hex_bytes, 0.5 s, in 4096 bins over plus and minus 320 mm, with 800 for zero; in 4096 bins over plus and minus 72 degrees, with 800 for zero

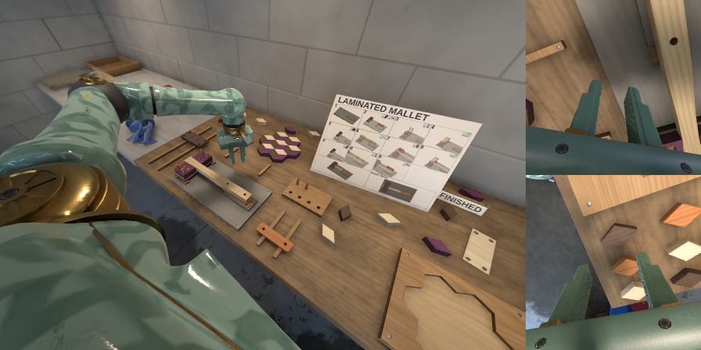R 518 407 -126, 0 100 0, 67 0 75, 48. L -91 452 513, -1 100 0, -94 -1 -34, 26. Base. Camera 554, 0 72 69, 100 0 0

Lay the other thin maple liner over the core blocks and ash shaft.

800800800800800800908800800800800800800C4686A7C4630
